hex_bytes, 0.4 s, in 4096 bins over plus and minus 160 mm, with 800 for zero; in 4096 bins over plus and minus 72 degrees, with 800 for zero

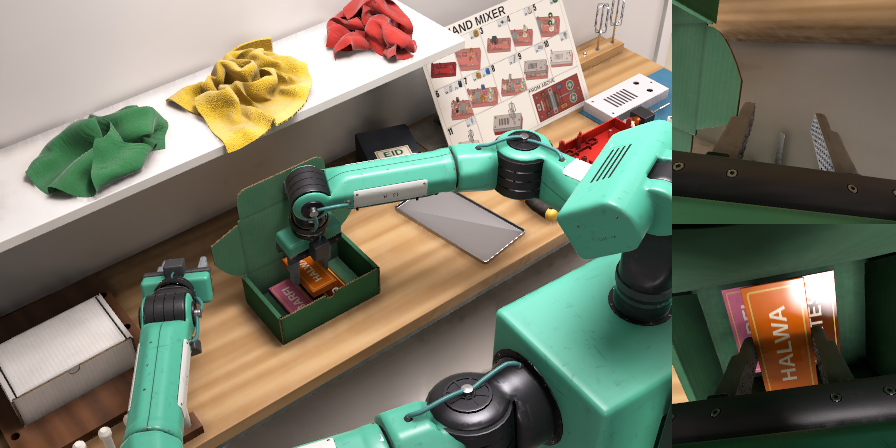R -123 1139 1171, -8 99 12, 83 0 56, 52. L -334 1052 1107, -7 37 92, -100 1 -7, 55. Base. Camera 1211, -4 66 75, 100 6 0

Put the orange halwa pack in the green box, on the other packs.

7BB8009B38008008008A9800800800800800800802800800800
